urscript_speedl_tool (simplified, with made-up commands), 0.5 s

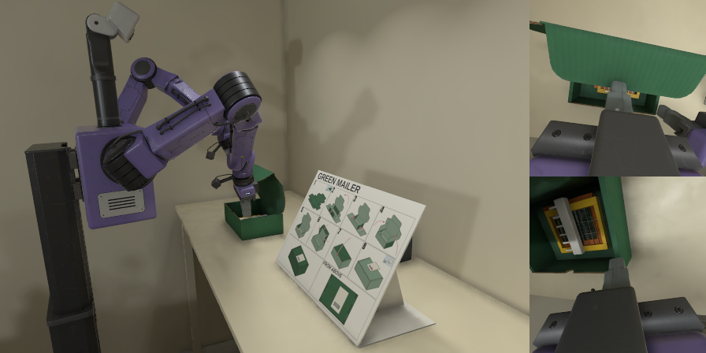R -77 373 1197, 2 94 33, 32 31 -90, 0. L -81 269 1339, 40 91 14, 34 0 -94, 0. Base. Camera 476, -1 21 98, 100 4 0

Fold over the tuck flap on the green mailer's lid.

right: speedl(in_tool([0.084, 0.097, -0.120, -0.21, -0.23, -0.02]), a=5)
right: rq_move(254)
left: speedl(in_tool([-0.024, -0.007, 0.042, 0.01, -0.03, 0.00]), a=5)
left: rq_move(255)
set_base([0.000, 0.000, 0.000])
